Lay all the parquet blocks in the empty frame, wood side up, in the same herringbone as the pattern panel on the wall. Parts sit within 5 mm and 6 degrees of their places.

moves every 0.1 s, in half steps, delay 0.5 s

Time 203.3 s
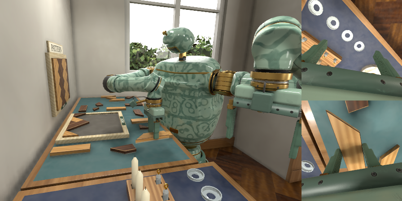C513 R505579414500600500465500594049e451530463 L561544334500600500572500431110e620514367

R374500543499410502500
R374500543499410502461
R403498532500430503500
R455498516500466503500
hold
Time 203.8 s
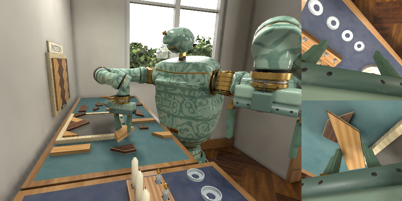C513 R471579425501600500408501538049e432521487 L561544334500600500572500431110e620514367

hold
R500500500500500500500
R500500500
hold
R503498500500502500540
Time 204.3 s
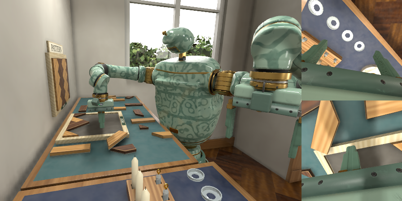C513 R445579434500600500403500475000e426516504 L560544334500600500572500431110e620514367

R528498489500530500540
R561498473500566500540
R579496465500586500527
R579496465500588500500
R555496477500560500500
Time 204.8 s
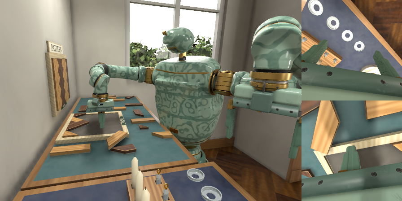C513 R445579434500600500403500474000e426516503 L561544334500600500572500431110e620514367

R522498491500524500500
hold
hold
R500522503504502501500
R500544503508504503500
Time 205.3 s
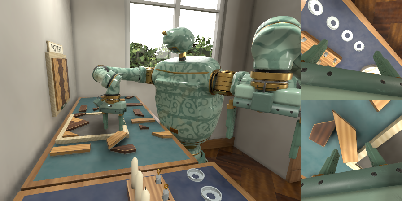C513 R461578426500600500406500535063e430519493 L561544334500600500572500431110e620514367

R500548503
R499534502502500501500
R500518503
hold
hold
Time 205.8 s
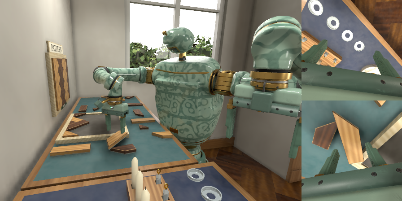C513 R462582426499600502409498541063e431521490 L561544334500600500572500431110e620514367

hold
R500498500500500500460
R500498500500500500460
R500500500500500500460
R500500503500500500490
R500482503500500500490
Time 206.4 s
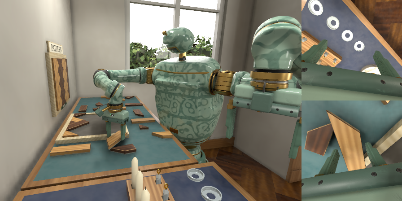C513 R462588426498600504409497541063e431524489 L561544334500600500572500431110e620514367

R499454502500500500490
R490444503500492500500
R474462511500476500500
R451484521500458500500
R431496528498442499500
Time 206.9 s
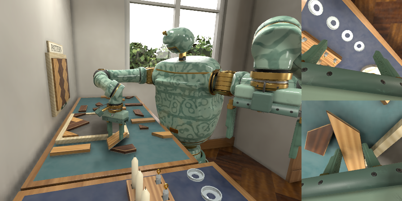C513 R462588426498600504409497541049e431524489 L561544334500600500572500431110e620514367

R416498531497428498500
R408498535498420499500
R405498536497416500500
R402498536498414499500
R405500536498418499500
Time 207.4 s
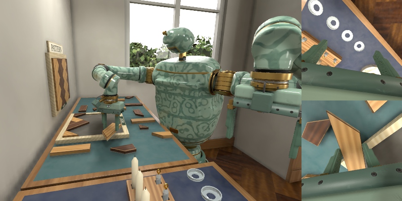C513 R454579429498600504402497520049e430518493 L561544334500600500572500431110e620514367

R412504533500422500500
R425510529500432500500
R443520522500448500500
R463522515500466500500
R484512508
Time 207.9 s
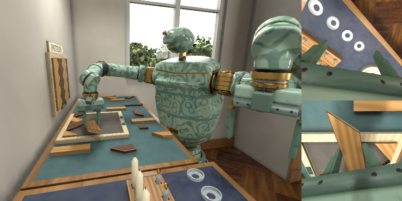C513 R429579438499600501415499448049e426514509 L561544334500600500572500431110e620514367

hold
hold
hold
hold
R502502501
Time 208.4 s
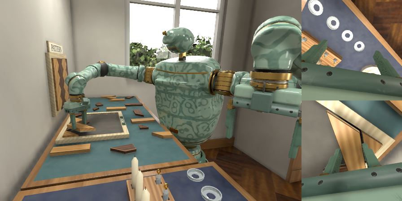C513 R413583444500600501448500415049e425514515 L560544334500600500572500431110e620514367

R502508501500498500500
R502520501
R500526500
R497518500
R494506498
R494502495
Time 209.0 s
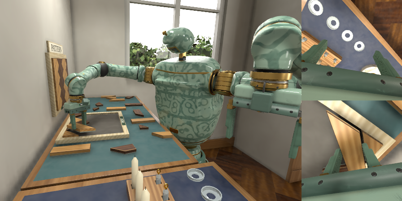C513 R413584445499600501449500414049e425515515 L561544334500600500572500431110e620514367

R494500495
hold
hold
R500498500499500502515
hold
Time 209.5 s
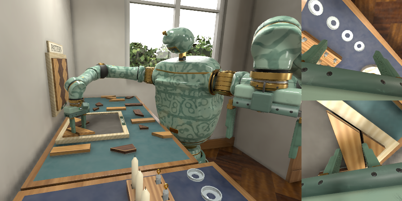C513 R412588444500600501450501414049e424517514 L560544334500600500572500431110e620514367

hold
hold
R502496501
R502478501
R501460498500498500500
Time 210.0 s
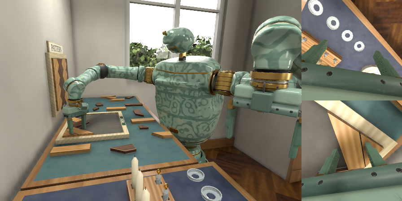C513 R411588444499600501449500414064e424517513 L561544334500600500572500431110e620514367

R506454479500486500500
R511462456500470500500
R518478423500450500500
R523494397498436499500
R527506385498428499500
R527512389498428499500
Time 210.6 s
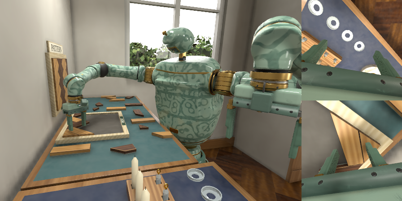C513 R412583443499600500451500413064e425515513 L560544334500600500572500431110e620514367

R522522411497442500500
R516528439497460500500
R507520470499480502500
hold
R500500500
